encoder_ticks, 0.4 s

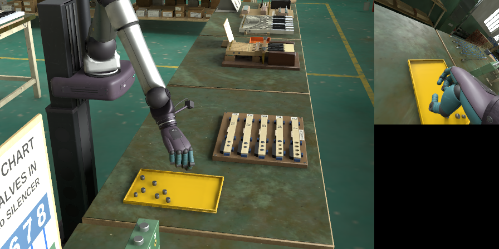R joints 58 49 16 105 40 -13 -47, 445 -371 873, 0 0 -100, 69 -72 0, 14, tips 17 27 106, 17 68 107, 6 43 74, -10 40 66, -22 39 59. Torso joints 739. Base. Camera 697 -1621 1621, -17 89 -42, 98 18 0
2708,2602,2226,3243,2503,1896,1511,14,17,27,106,17,68,107,6,43,74,-10,40,66,-22,39,59,739,0,0,2048

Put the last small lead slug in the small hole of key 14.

2908,2621,2271,3219,2381,1949,1500,14,17,27,106,18,67,107,6,43,74,-10,41,65,-21,40,59,739,0,0,2048
